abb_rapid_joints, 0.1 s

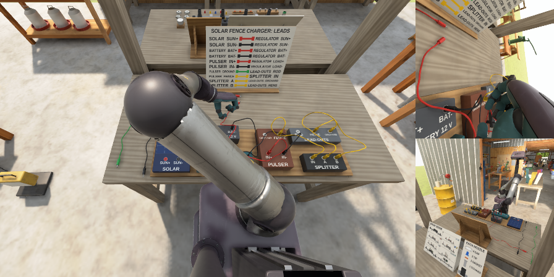R joints -64 46 -47 102 -16 62 71, 441 59 1036, -42 -36 -83, 63 -77 2, 12, tips 17 28 106, 18 66 108, 6 44 74, -10 40 66, -21 39 60. Torso joints 776. Base. Head 0 62. Camera 7 156 1642, 47 0 -88, 0 -100 0
MoveAbsJ [-63.6,46.0,-47.1,102.1,-16.0,61.6,71.0], vmax, fine, tool0;
g_MoveTo 12.3;
Set_thumb [17.2,27.5,106.0];
Set_index [17.5,66.2,108.0];
Set_middle [6.3,43.5,74.2];
Set_ring [-10.1,40.4,66.3];
Set_little [-21.4,38.9,59.6];
Set_torso [775.7];
Set_base [0.0,0.0,0.0];
Set_head [0.0,61.9];

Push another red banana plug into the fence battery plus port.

MoveAbsJ [-52.6,50.2,-48.0,91.3,-6.5,65.9,76.8], vmax, fine, tool0;
g_MoveTo 12.4;
Set_thumb [17.2,27.3,106.1];
Set_index [17.5,66.3,108.1];
Set_middle [6.3,43.5,74.9];
Set_ring [-10.3,40.5,66.5];
Set_little [-20.6,39.1,59.9];
Set_base [0.0,0.1,0.0];
